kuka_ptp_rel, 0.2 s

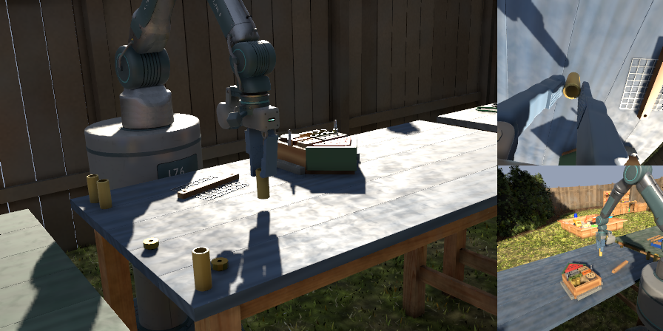R joints 8 34 109 0 37 -85, 548 -73 841, 0 0 -100, -98 22 0, 27. Torso joints 126. Base. Camera 1367 -916 1191, -68 68 -28, 71 70 -5

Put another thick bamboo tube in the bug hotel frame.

PTP_REL {A1 -0.74, A2 -4.46, A3 -0.13, A4 -0.01, A5 4.59, A6 0.75}
GRIP(0.0)
